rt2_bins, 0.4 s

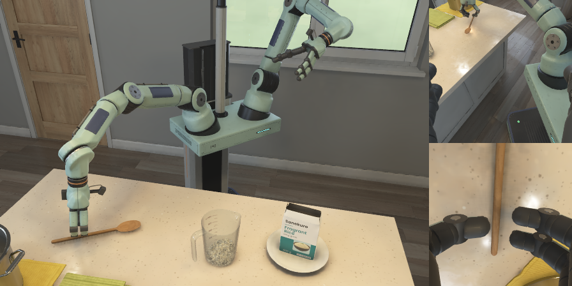R 454 -874 45, 2 -14 -99, 97 -25 6, 23, tips 0 -23 158, 15 22 160, -15 22 160. L 387 62 430, -17 -85 -50, -98 17 5, 152, tips 0 92 177, 15 -91 178, -15 -91 178. Camera 1475 -984 906, -73 46 -50, 53 85 0

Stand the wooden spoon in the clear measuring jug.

0 125 126 103 128 128 128 218 128 128 128 128 128 128 128 128 128 128 128 128 128 128 128 0 128 128 128 128 128 128 128 128 128
